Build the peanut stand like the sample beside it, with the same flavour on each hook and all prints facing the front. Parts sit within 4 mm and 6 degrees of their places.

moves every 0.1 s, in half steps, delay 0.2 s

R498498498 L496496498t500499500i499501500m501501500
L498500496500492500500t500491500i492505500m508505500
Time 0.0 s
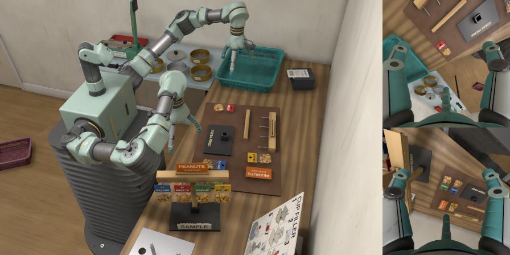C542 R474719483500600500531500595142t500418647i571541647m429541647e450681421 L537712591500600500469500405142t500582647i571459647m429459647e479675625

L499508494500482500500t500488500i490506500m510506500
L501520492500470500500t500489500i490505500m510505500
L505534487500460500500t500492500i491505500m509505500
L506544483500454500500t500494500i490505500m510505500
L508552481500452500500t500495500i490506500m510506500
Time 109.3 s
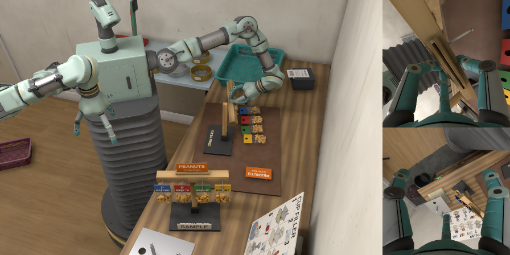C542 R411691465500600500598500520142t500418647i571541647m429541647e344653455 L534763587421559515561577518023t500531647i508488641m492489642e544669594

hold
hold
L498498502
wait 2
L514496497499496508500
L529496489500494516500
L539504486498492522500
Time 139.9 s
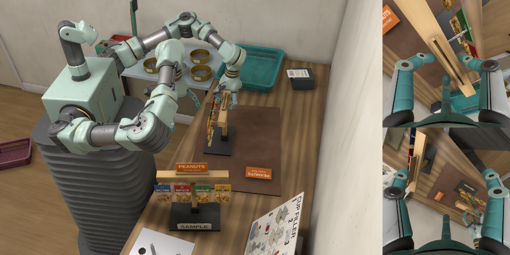C542 R475691482500600500515500599142t500418647i571541647m429541647e461653416 L525733547491600503402490518054t500535647i530483647m469482647e483664597

L487460529
L477476551
L472486561
L475490553
L482492536
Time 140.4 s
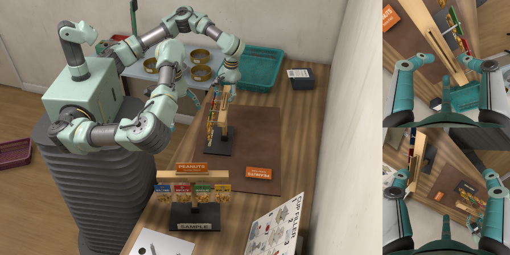C542 R475691482500600500515500599142t500418647i571541647m429541647e461653416 L524725552491600503402491518054t500535647i530483647m469482647e480659600

hold
hold
hold
hold
hold
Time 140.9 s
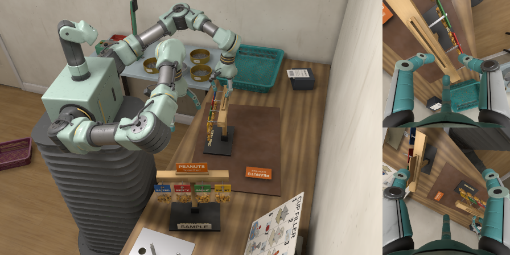C542 R475691482500600500515500599142t500418647i571541647m429541647e461653416 L521725558491600503402491518054t500535647i530483647m469482647e476659606

hold
L465486491t500508500i507496500m493496500
L440476486t500517500i515491500m486492500
L438476486t500524500i521488500m480488500
L459484490t500526500i524486500m477487500
L479492496t500527500i524486500m476486500
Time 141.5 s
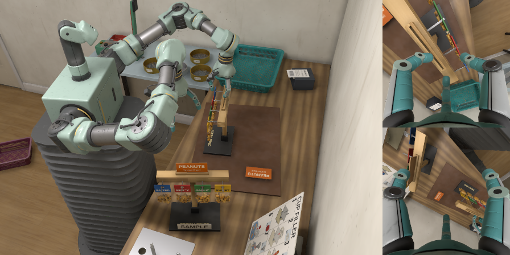C542 R475691482500600500515500599142t500418647i571541647m429541647e461653416 L517723557491600503402491518068t500542647i536480647m464479647e475657607

Li519489499m481489499
Lt500511499
Lt500505499
Li501499500
Lt500501500
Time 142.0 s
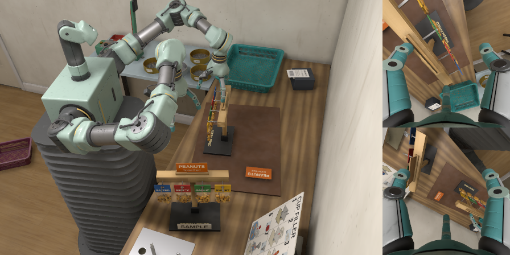C542 R475691482500600500515500599142t500418647i571541647m429541647e461653416 L513722556491600503402491518136t500576647i566462647m434462647e473656609

hold
hold
B500499496
B501494483
B502489465
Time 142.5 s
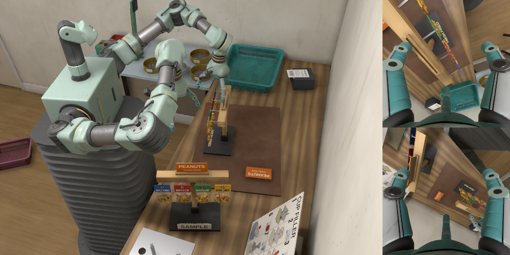C542 R475691482500600500515500599142t500418647i571541647m429541647e461653416 L512722556491600503402491518142t500579647i568460647m432461646e473656609

B502484449
B502480439
B502479437
B502481441
B501484451
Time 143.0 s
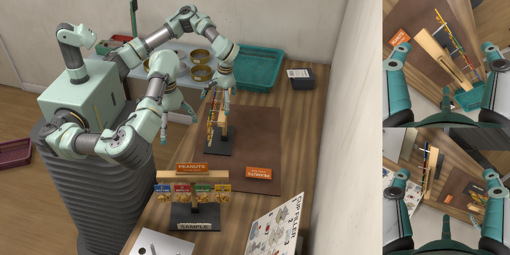C542 R470691463500600500529500596142t500418647i571541647m429541647e446653399 L518722531491600504406490531142t500579647i568460647m432461646e486655588

B501489467
B501495485
hold
hold
hold
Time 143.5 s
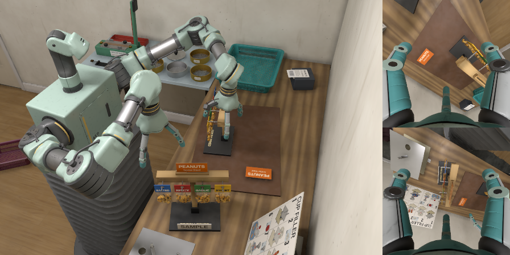C542 R460691442500600500543500590142t500418647i571541647m429541647e428652384 L518721502492600506411491546142t500579647i568460647m432461646e496656565

hold
hold
L499502494500488498500
L506512495500476498500
L514524495500464498500
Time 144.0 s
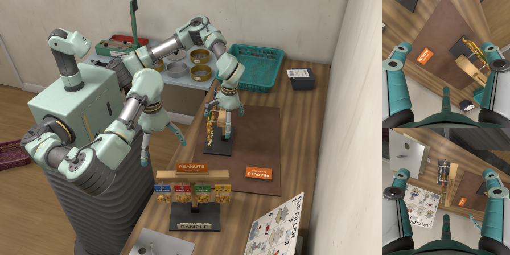C542 R461691443500600500543500590142t500418647i571541647m429541647e428653384 L519722503492600505411490545142t500579647i568460647m432461646e496656565

L519532492500456498500
L525538487500452496500
L527544485502452496500
L528546483502452496500
L528546481502452496500
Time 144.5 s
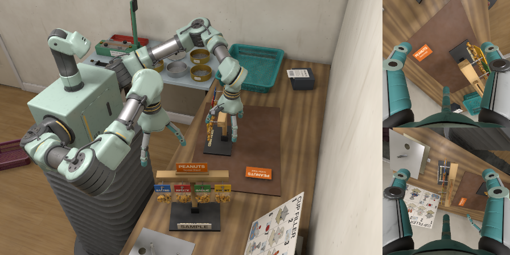C542 R461691443500600500543500590142t500418647i571541647m429541647e428653384 L521726502492600504404491527142t500579647i568460647m432461646e497657563

L530548481500452496500
L532550481500452496500
L532552481500452496500
L532552481500452496500
L532552481500452496500
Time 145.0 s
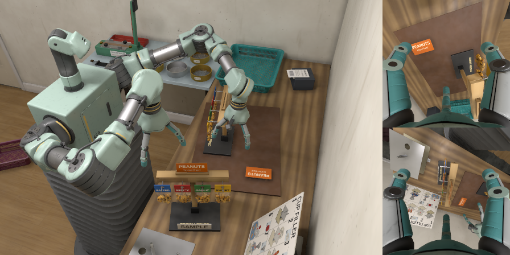C542 R461691443500600500543500590142t500418647i571541647m429541647e428653384 L528736498493600502401494492142t500579647i568460647m432461646e500661558

L534552480502452498500e514540460
L534552480502452498500e516552460
L534552480502452498500
L534554480502452496500
L534554480500452496500
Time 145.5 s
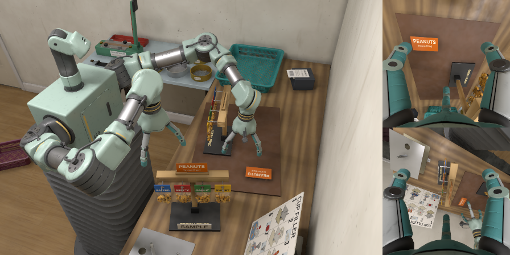C542 R461691443500600500543500590142t500418647i571541647m429541647e428652384 L535747494495600501409495459142t500579647i568460647m432461646e503668550

L534556480500452496500
L532556481500452496500
L532556481502452496500e507562451
L532556481502452496500e505564449
L530560483502452496500e501562450
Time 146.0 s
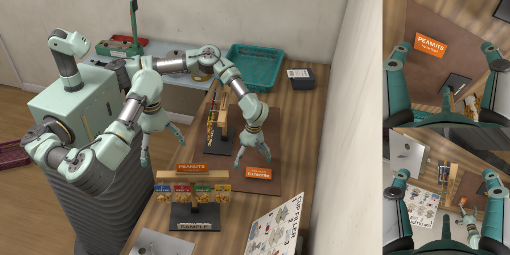C542 R461691443500600500543500590142t500418647i571541647m429541647e428652384 L544760490496600500431497428142t500579647i568460647m432461646e505676542

L530560483502452496500
L527562485502452496500
L523562486500452496500
L517556488500458496500
L511546493500464498500
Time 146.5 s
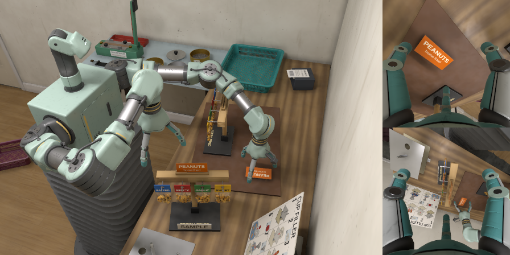C542 R461691443500600500543500590142t500418647i571541647m429541647e428652384 L551773486498600500459500409142t500579647i568460647m432461646e505688533

L506530495500476498500
L500516498500486498500
L498506500
hold
hold
